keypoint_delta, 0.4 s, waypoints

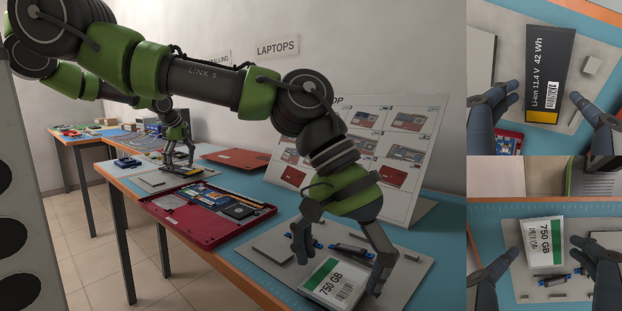R 136 247 317, -2 100 2, -70 -3 71, 79, tips 0 -49 146, 12 48 147, -12 48 147. L -208 246 926, -1 100 -2, 62 2 78, 79, tips 0 49 146, 12 -47 147, -12 -48 147. Base. Camera 1089, -1 24 97, 100 5 0

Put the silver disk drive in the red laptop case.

R500515501504500497498500504t500500500i500500500m500501500 L500500500503500504497500497t500500500i500500500m500500500 B500500500
